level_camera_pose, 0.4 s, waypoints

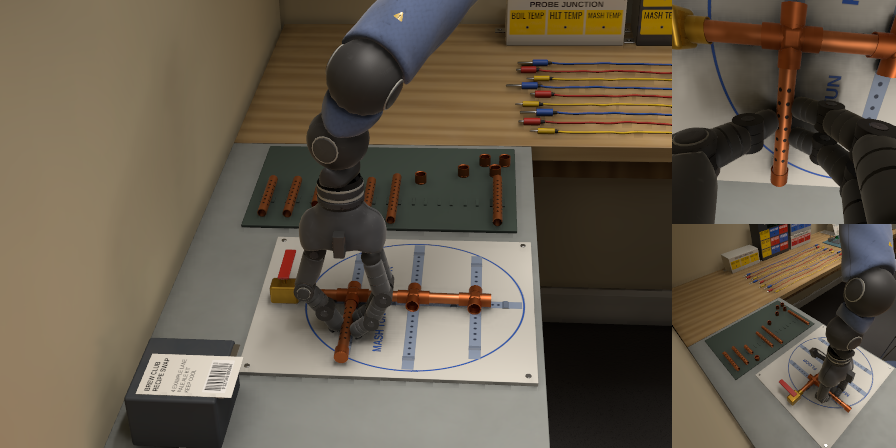R -28 884 1216, 0 100 -4, 99 0 -10, 8, tips 0 -16 176, 15 15 177, -15 15 177. Base. Camera 913, -3 52 85, 100 5 0
R493721554500600496599500490008t500500500i500500500m500500500 B500500500

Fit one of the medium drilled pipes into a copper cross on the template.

R493721555500600496599500490000t500515493i500486494m500487494
